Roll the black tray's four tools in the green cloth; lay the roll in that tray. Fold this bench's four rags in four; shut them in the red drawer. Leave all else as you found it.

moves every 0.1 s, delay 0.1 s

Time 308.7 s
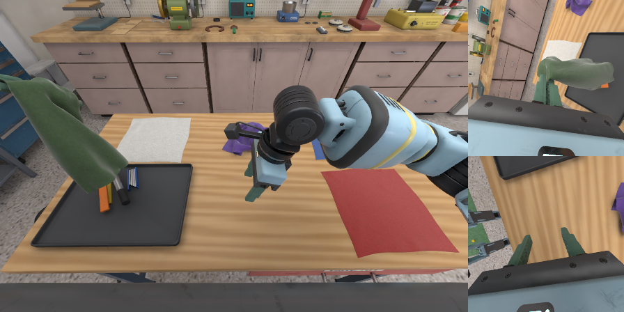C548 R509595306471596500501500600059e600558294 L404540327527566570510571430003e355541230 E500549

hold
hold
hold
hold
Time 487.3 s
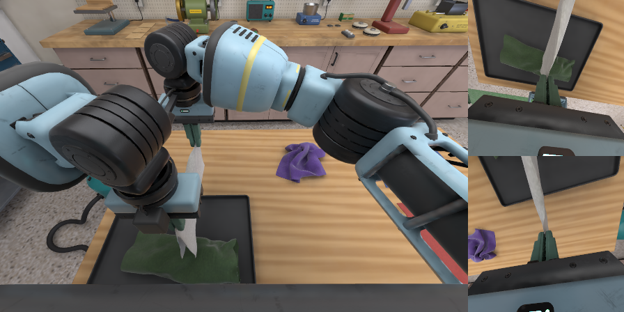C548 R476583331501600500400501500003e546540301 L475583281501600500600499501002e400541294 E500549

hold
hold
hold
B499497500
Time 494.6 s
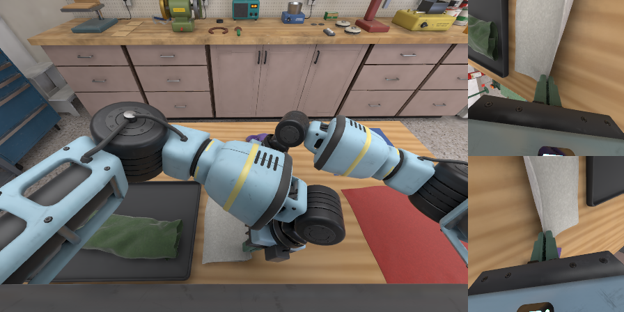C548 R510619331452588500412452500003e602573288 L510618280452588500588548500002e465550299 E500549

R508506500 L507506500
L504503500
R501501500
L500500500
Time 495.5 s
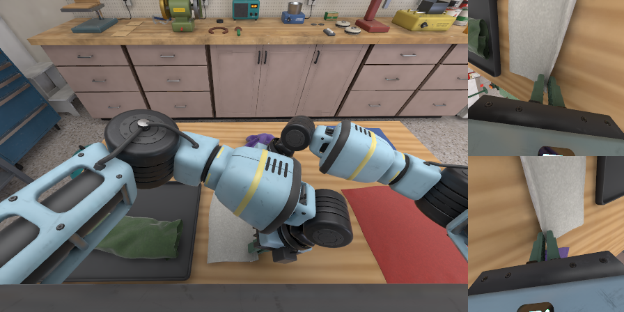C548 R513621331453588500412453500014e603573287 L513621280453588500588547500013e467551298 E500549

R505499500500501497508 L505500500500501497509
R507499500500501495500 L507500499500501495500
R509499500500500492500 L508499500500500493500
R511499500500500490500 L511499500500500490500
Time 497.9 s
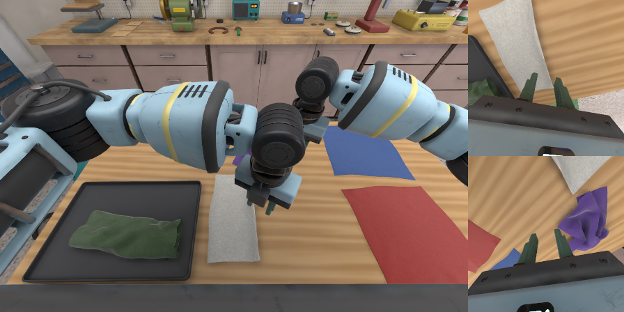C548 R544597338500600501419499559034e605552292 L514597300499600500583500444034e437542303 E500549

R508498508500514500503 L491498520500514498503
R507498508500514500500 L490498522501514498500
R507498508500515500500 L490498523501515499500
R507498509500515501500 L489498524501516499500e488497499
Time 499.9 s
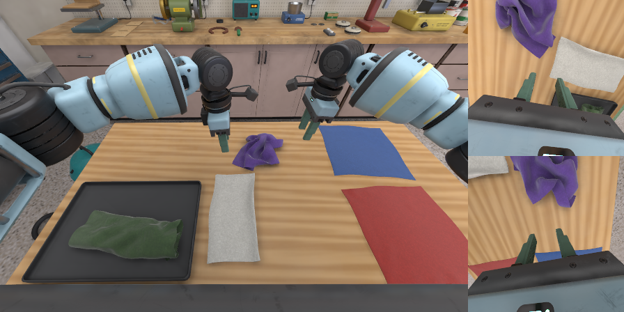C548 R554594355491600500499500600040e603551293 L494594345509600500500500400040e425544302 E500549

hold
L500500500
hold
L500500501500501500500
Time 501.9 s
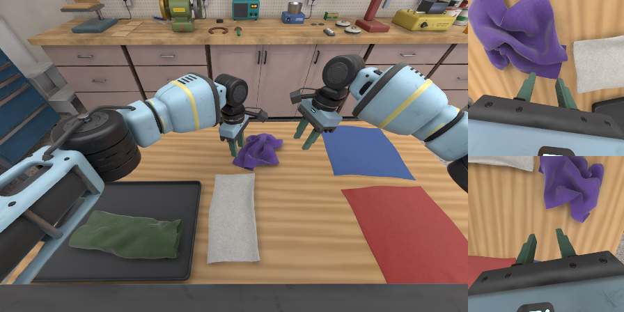C548 R552599349480598494471500596040e607556290 L504613356511599495457500410040e446554302 E500549

hold
hold
L500503500
L501507500501500501500
L501510500501500502500
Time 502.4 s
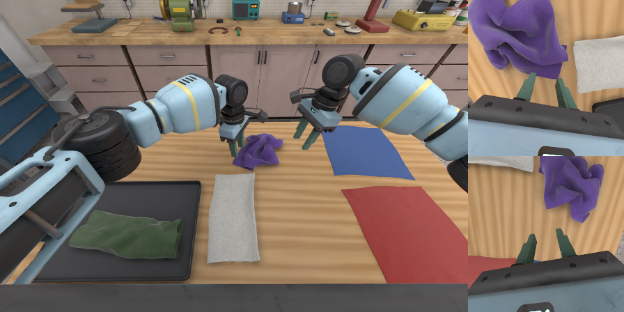C548 R551599349481598494471500596040e607556290 L505616356510599495457500410040e447554302 E500549

L502511500501500502500
L502512500501500502500
L502512500502500502500
L501510500501500502500
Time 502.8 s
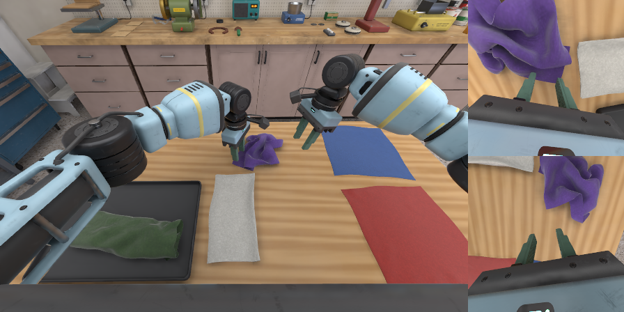C548 R551599349481598494471500596040e607556290 L505620356507600497457500410040e449557302 E500549

L500508500
hold
L501501500501500500500
hold
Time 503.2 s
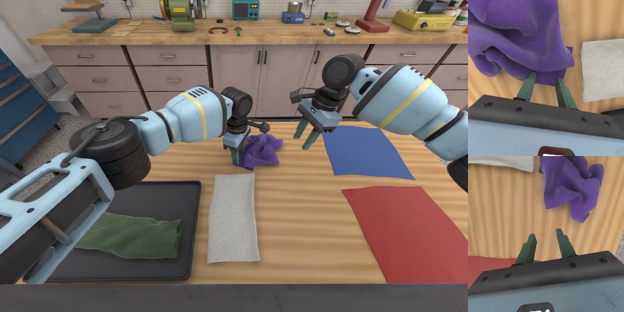C548 R551599349481598494471500596040e607556290 L505622356506600497457500410040e450558301 E500549

L500500500
hold
L500501500
L500503500
L500504500
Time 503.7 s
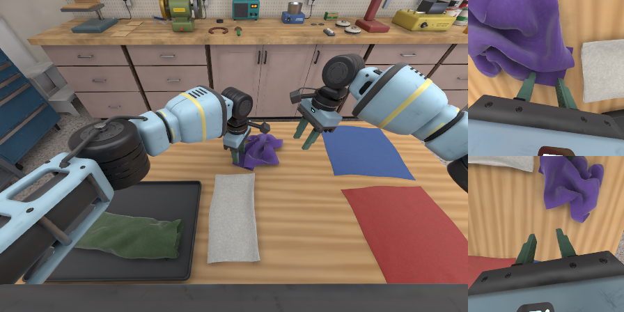C548 R551599349481598494471500596040e607556290 L505623356506600498457501410040e450558301 E500549

L501503500
L501503500500500500497
L500504500500500500492
hold
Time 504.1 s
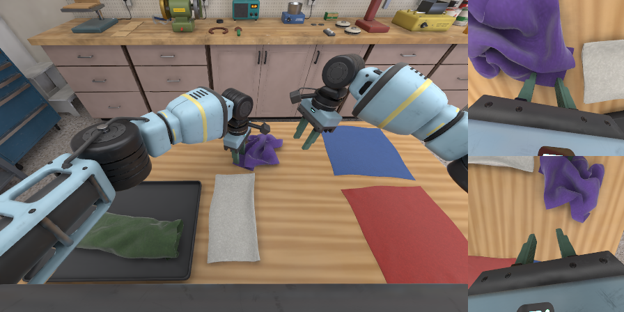C548 R552599349481598494471500596040e607556290 L506623356506600498457501410033e451558301 E500549

L500503501500500500495
L501503502
L501503502500500500494
L501503502
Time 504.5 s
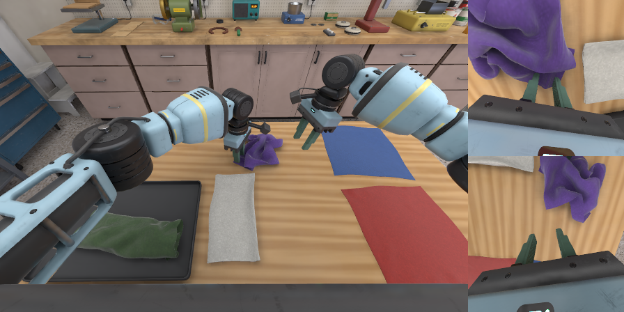C548 R552599349481598494471500596040e607556290 L506623357505600498457500410022e452558301 E500549

L501503502500500500494
hold
L500503501500500500495
L500503502
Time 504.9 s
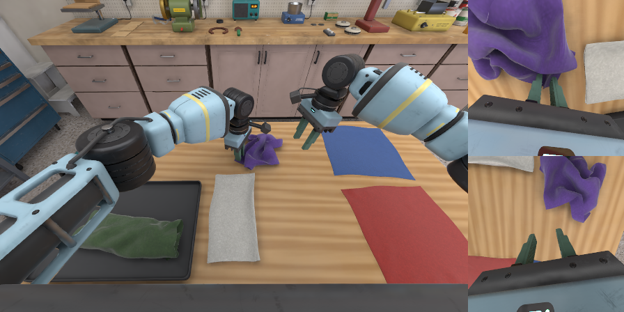C548 R551599349481598494471500596040e607556290 L506623357505600498457500410012e453558301 E500549

L501503502500500500494
L501503503500500500494
L501503503
L501503502
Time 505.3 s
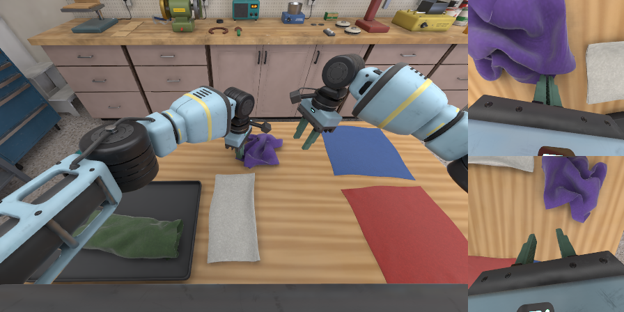C548 R551599349481598494471500596040e607556290 L506623358505600498457500410003e455558301 E500549

hold
hold
L500504500
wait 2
R497504501500498499500 L498500499499500499500
R493507501500496498500 L495496498498499498500
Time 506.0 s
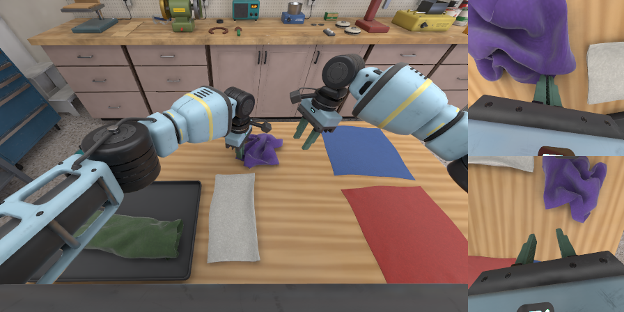C548 R551599350481598494471500596040e606556291 L506623358505600498457500410003e454558301 E500549

R490508501501494497500 L492492498498498497500
R489509501501493496500 L490490497499497497500
R488510501501494497500 L488491496499496497500
R487509501501495498500 L487493495499495497500
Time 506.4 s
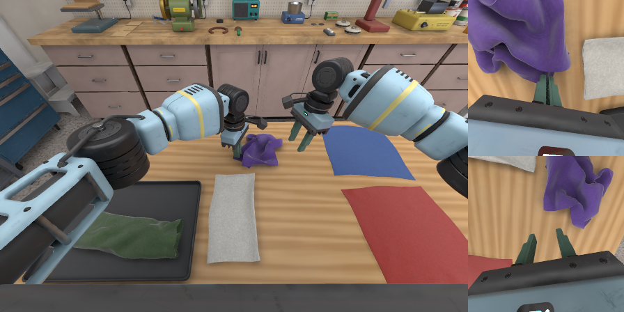C548 R547603350486599494462500593040e602557293 L503620357509599496460500408003e445557302 E500549

R487509501501495498500e489499506 L486494494499492497500
R487510501501495497500 L484495493499490496500
R486509501501496498500 L483496493498489496500
R487509501501497499500 L483497494498489496500
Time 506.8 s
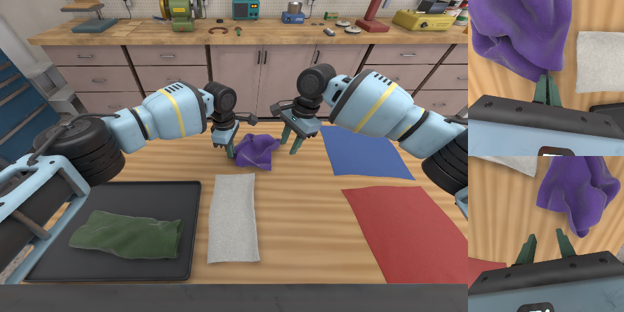C548 R541607350490599494456500590040e597557295 L496617354515599496472501404003e432558302 E500549

R490506501501497499500 L487498495499491496500
R494505501 L490499496499493497500
R496503501 L495499497
R499501500
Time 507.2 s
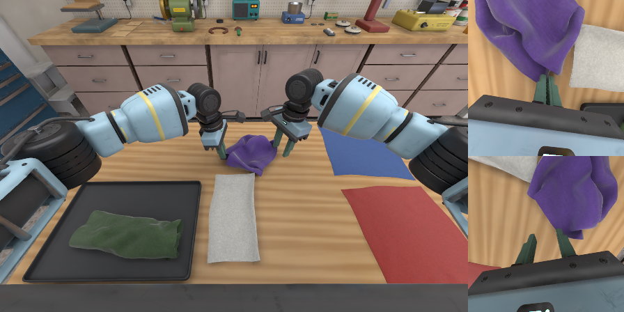C548 R538609351491599495453500588040e594558296 L491616352520598497484500401003e424559301 E500549

hold
hold
hold
hold
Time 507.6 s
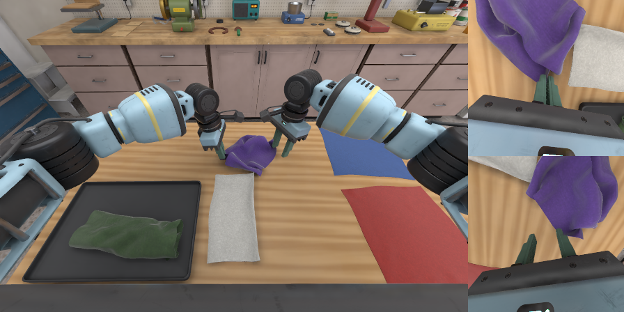C548 R537609351491599495453500588040e594558296 L491616352520598497484500401003e424559301 E500549

R499500499500503500500
R499501497500507500500
R498501496500510499500
R497501495500513499500
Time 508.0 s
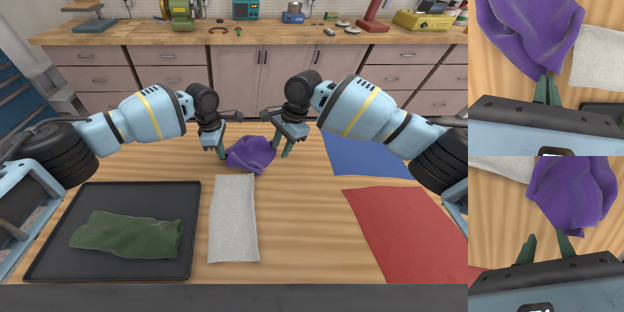C548 R537610350491600496461500592040e595559296 L491616352520598497484500401003e424559301 E500549

R495501494500515500500
R496501494500516500500
R496501494501517500500
R495501494501518500500
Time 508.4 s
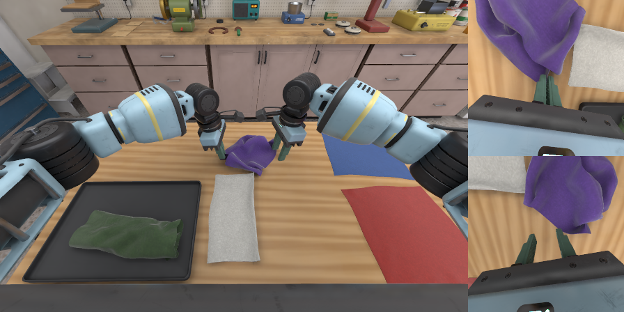C548 R535610347491600499484500599040e597560295 L491616352520598497484500401003e424559301 E500549

R495501494500518500500
R495501495499517500500e501499500
R494502495500516500500
R494502496500516500500
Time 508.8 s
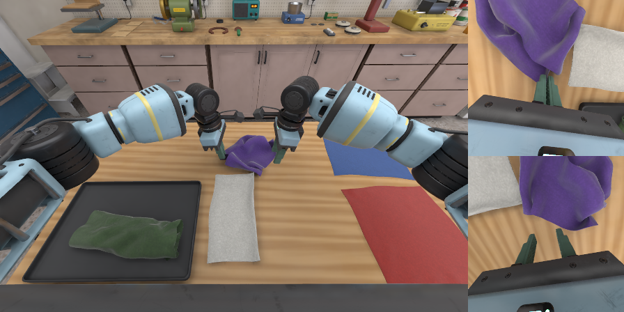C548 R532610344490600501513500599040e597561294 L491616352520598497484500401003e424559301 E500549

R493502496500516500500
R492502496500517499500
R491503496500518499500
R491503497499517499500
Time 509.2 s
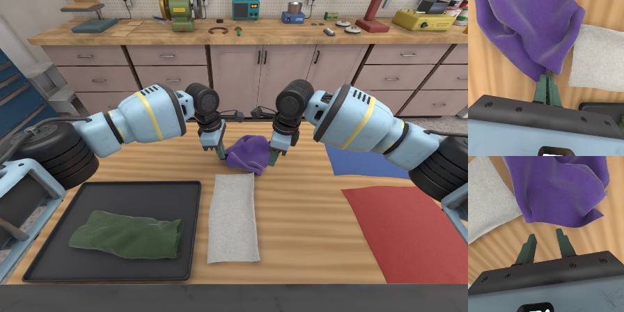C548 R530611343492600503535500594040e596562295 L491616352520598497484500401003e424559301 E500549

R491503497499516500500
R492503498500514499500
R494503498500511499500
R495502498500508500500
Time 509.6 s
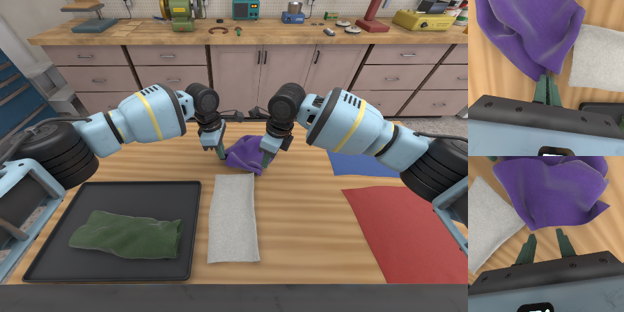C548 R526613342493600504554500584040e593563295 L491616352520598497484500401003e424559301 E500549

hold
R499500500500501500500
hold
hold
R499502499500496500497
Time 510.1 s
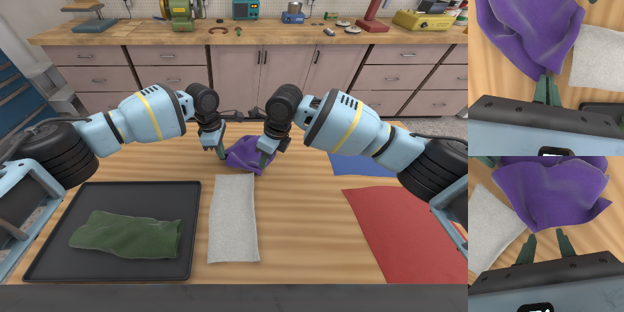C548 R525613341493600504557501582040e593564295 L491616352520598497484500401003e424559301 E500549

R498504498501491500500
R496506497501488500495
R496507498500487499494
R497508498500490499500
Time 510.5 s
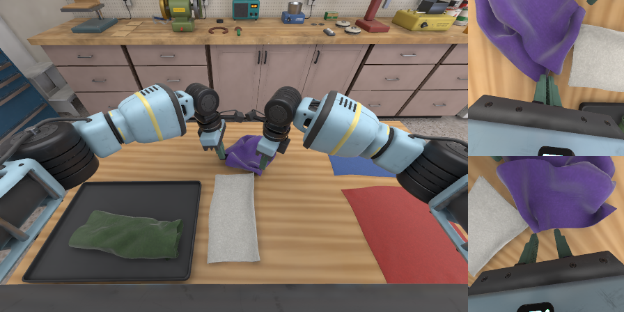C548 R524615341493600504545500589031e592565295 L491616352520598497484500401003e424559301 E500549

R498508499500494500500
R500510499500497500500
R500511500e500502499 L500500500
R500511500e500501499
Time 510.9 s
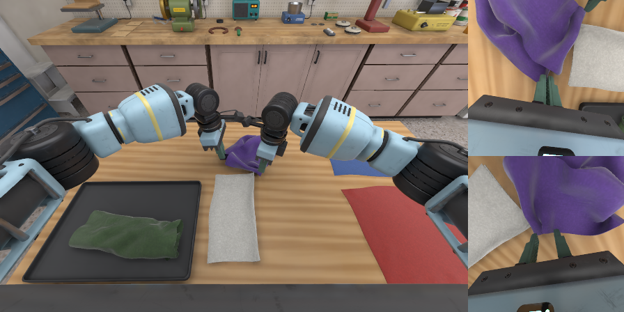C548 R524619340493600503538499593031e592566295 L491616352520598497484500401003e424559301 E500549

R500509500
hold
hold
L500500500
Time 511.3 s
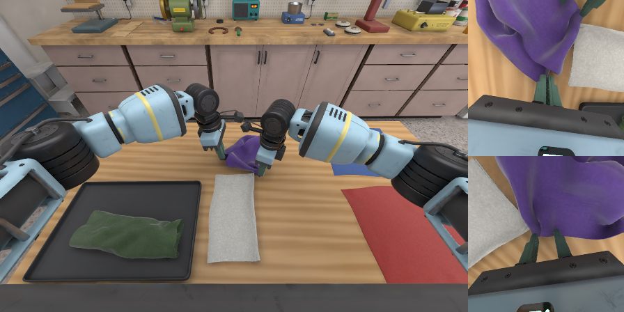C548 R524622340493600503538499593031e591567295 L491617352520598497484500401003e424559301 E500549

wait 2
R500502500
R500503500
R500503500
R500502500
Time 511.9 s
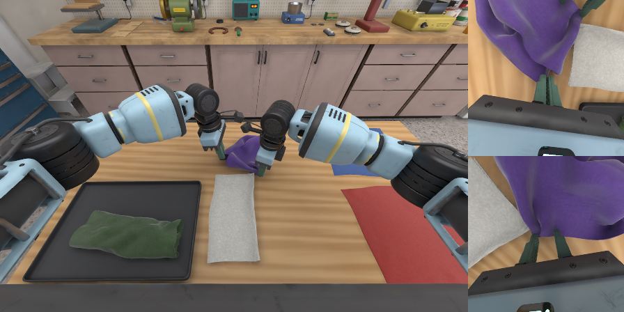C548 R524623340493600503538499593031e591567295 L491617352520598497484500401003e424559301 E500549

R500503500
R500503500500500500490
R500502501500500500490
R500503501
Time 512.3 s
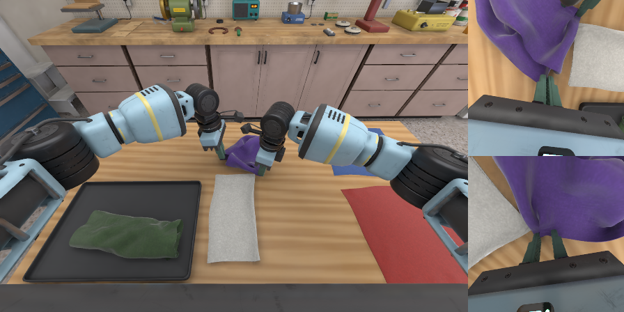C548 R524623340493600503538500593021e591568295 L491617352520598497484500401003e424559301 E500549

R500503501500500500504
R500502501500500500497
hold
hold
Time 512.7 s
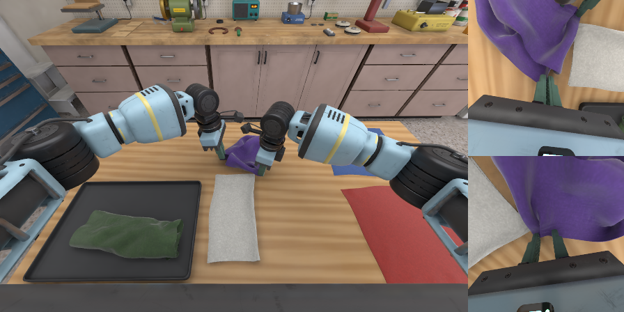C548 R523624341493600503538500593019e591568295 L491617352520598497484500401003e424559301 E500549

hold
R500502501500500500491
hold
R501503501500500500495
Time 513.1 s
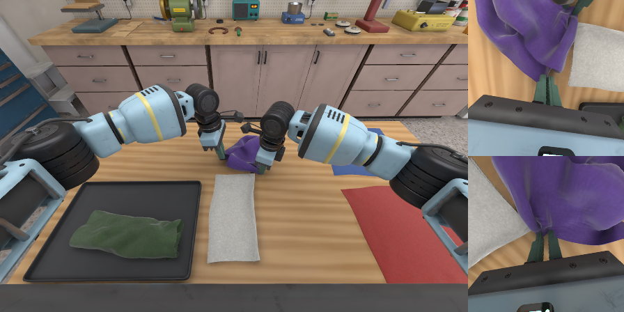C548 R523623341493600503538500593004e591568295 L491617352520598497484500401003e424559301 E500549

R501502501500500500495
R501502502
hold
hold
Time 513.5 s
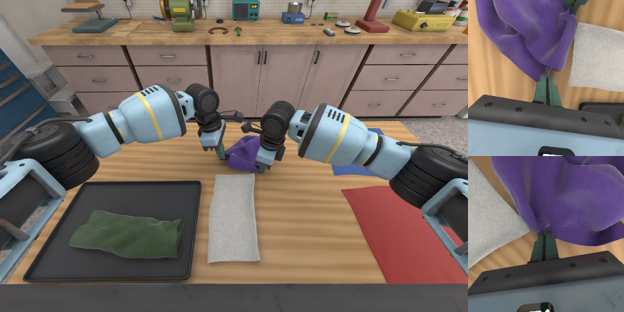C548 R524623341493600503538500593003e591568295 L491617352520598497484500401003e424559301 E500549

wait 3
R503497502500498500500 L501496502500499500500
R506490505500497500500 L502490503500498500500
R509482508500496501500 L503485504500498500500
R511477508500495501500 L504482504500498501500
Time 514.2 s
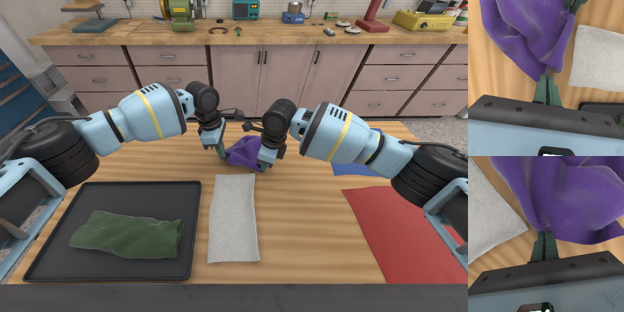C548 R525621343493600503535500594003e592566295 L492614353520598497486500401003e425557301 E500549

R513474509500494501500 L505480504500497501500e507486503
R514473510500493501500 L506479504500497500500e506485503
R516475510501493501500 L506480504501497500500
R516476509502493501500 L506481503502497501500
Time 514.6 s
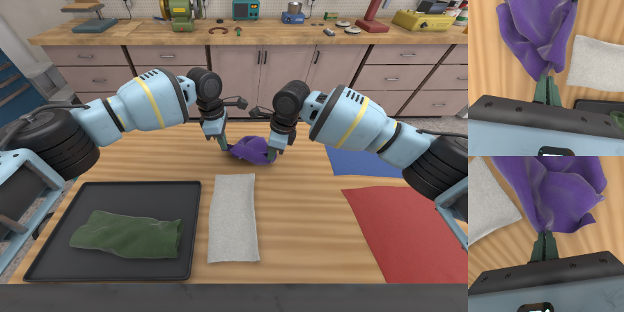C548 R531610347491600503526500597003e596560295 L494605355520598498490500401003e428551302 E500549

R518475509504492501500 L508480503504497501500
R520475510506492501500 L509480503505496501500
R523475510508492501500 L510479504508496501500
R524475510509492501500 L510478504509496501500
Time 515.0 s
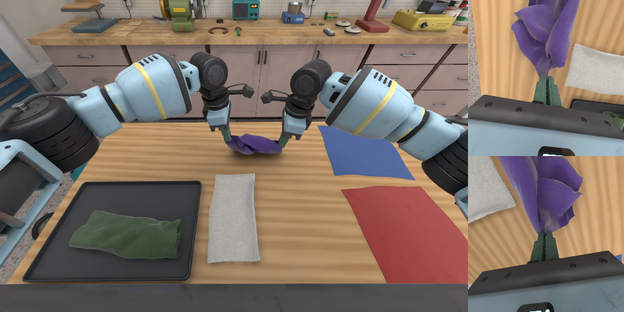C548 R539599351489599509515493599003e602555293 L497596356518598506495506400003e429547303 E500549

R525475510510493501500 L511478504510496501500
R525475510511494501500 L512478504510496501500
R524476509510495500500 L513479503510497501500
R524476508510497500500e519488488 L513479503510498501500e505484500
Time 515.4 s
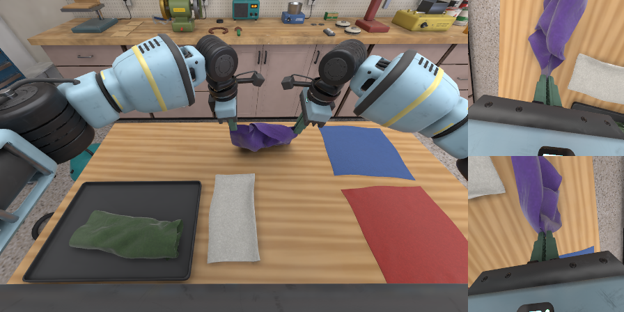C548 R550588355486596523505478597003e611552288 L502587358516596521501521402003e430541303 E500549

R524476506509499500500 L514479503510498500500
R524475505509500500500 L515477503510499500500
R525476504509501500500 L517476503509500500500
R526475505510501500500 L519475504510499500500
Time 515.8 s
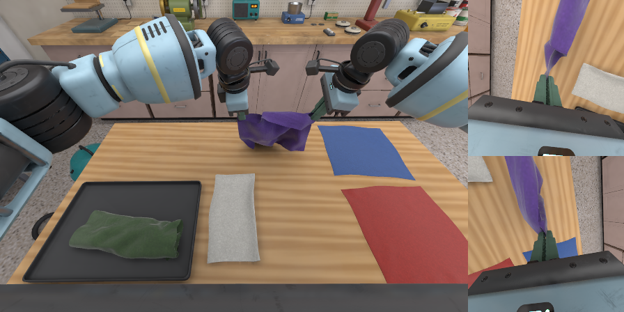C548 R560578358485592535503465594003e619548282 L508577359515592535502536407003e434535303 E500549

R527475504510501500500 L520476503510499500500
R526477504510501500500 L520476502510499500500
R523479503509500500500 L518478503509499499500
R520481503508500499500 L516480503508500499500
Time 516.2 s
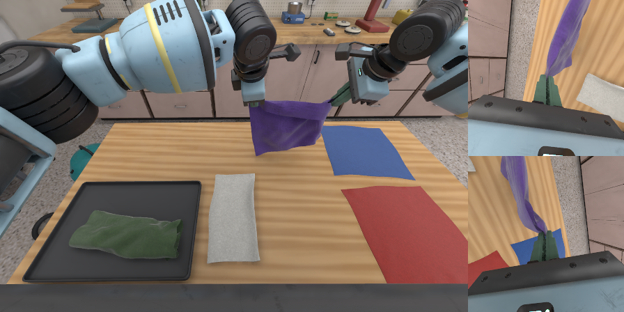C548 R573566360486585550504450586003e626546276 L518565360514585550504550414003e440530302 E500549

R516485503507501500500 L512485502506500500500e510490498
R511490502505501500500 L509489501505500500500e508490498
R506495501 L505494500
L502498500501500500500
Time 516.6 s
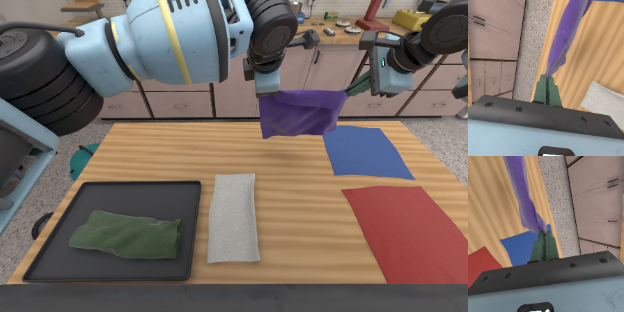C548 R578561361486581557505443582003e629545272 L522560361514581556504556417003e443526302 E500549

R500501500
hold
hold
hold
